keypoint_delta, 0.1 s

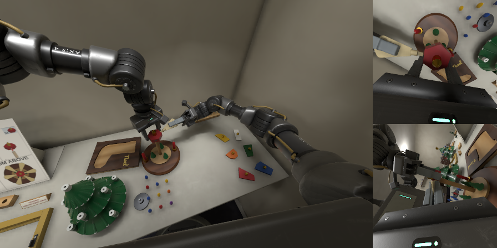R -71 421 382, -80 -8 -59, -35 86 36, 2. L -145 423 331, 0 100 0, -72 0 -69, 51. Base. Camera 606, 0 74 68, 100 0 0

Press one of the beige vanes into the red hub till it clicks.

R493500492498504502502496499 L500500500507500507493500494 B500500500
